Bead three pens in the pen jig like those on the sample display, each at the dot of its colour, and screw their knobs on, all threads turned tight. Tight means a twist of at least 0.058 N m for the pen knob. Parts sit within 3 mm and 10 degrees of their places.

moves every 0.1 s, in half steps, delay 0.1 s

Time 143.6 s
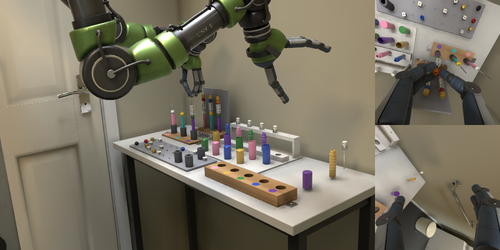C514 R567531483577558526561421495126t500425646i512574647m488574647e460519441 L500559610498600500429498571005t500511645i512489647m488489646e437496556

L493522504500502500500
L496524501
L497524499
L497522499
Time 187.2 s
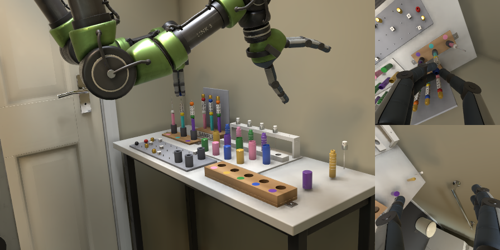C514 R567531483577558526561421495126t500425646i512574647m488574647e460519441 L489560624502600509502491600004t500511645i512490647m488490647e417510551

L499522506
L499524503
L499524498
L499522498
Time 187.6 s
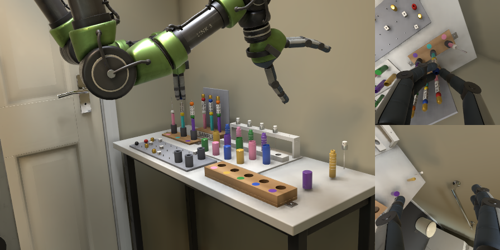C514 R567531483577558526561421495126t500425646i512574647m488574647e460519441 L489564625502599510502490599004t500511645i512490647m488490647e417510551

L499516498
L499510498
L497504499
hold
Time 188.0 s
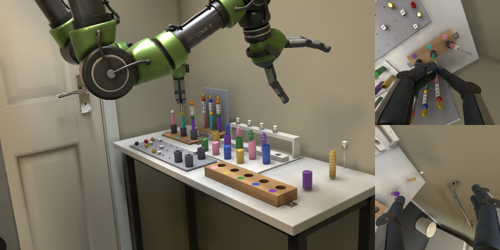C514 R567531483577558526561421495126t500425646i512574647m488574647e460519441 L489566625502599510502490599004t500511645i512490647m488490647e417510551

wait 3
L499498498t500498499i500502499m500502499
Lt500501500i500499500m500499500
Lt500502500i500498500m500498500
Lt500503500i500497500m500497500
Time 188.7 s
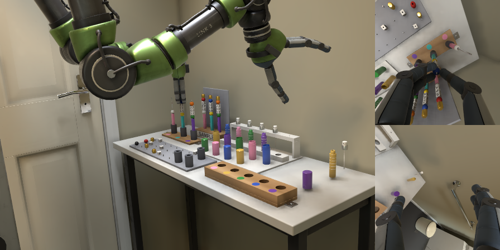C514 R567531483577558526561421495126t500425646i512574647m488574647e460519441 L489566625502599510502490599007t500513646i512489647m488489647e417510551

Lt500504500i500496500m500496500
Li500495500m500495500
hold
Lm500498500
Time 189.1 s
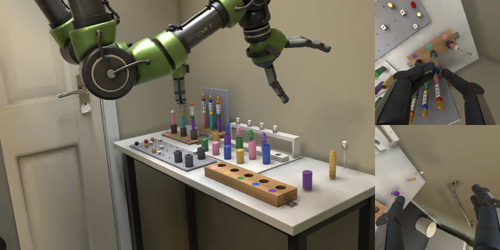C514 R567531483577558526561421495126t500425646i512574647m488574647e460519441 L489566625502599510502490599015t500517646i512484647m488484647e417510551

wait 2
L496488498
L494472494
L477466479500498500500
L451476455498494501500
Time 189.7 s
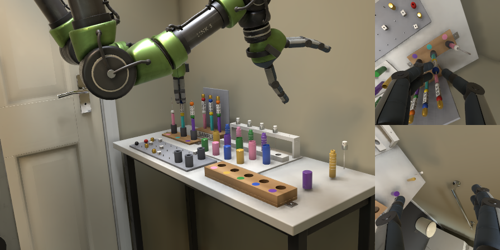C514 R567531483577558526561421495126t500425646i512574647m488574647e460519441 L489564625502599510502489599016t500517646i512484647m488484647e416510550

L430504434496488501500
L419534424494484502500
L418558422491480501500
L420574426491480501500
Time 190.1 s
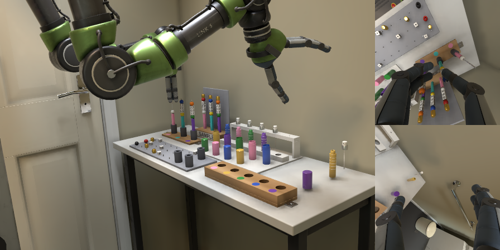C514 R567531483577558526561421495126t500425646i512574647m488574647e460519441 L479565615501600509495492600016t500517646i512484647m488484647e406515542

L424582428491478501500
L425586430491478501500
L427584433491480501500
L428580435493482500500
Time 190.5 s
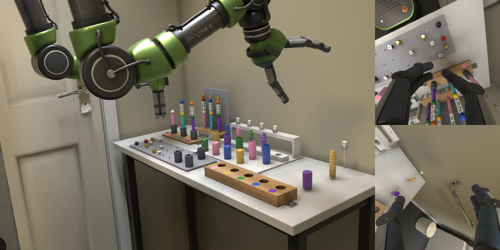C514 R567531483577558526561421495126t500425646i512574647m488574647e460519441 L466578603500600504483496599016t500517646i512484647m488484647e396518535

L439568444494486499500
L453550457496490501500
L470532472497494499500
L483518485498496501500
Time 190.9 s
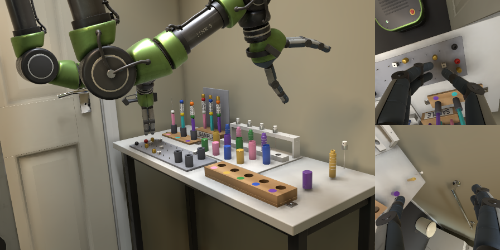C514 R567531483577558526561421495126t500425646i512574647m488574647e460519441 L457588595500600501476499597016t500517646i512484647m488484647e390519531

L492510491
hold
hold
hold
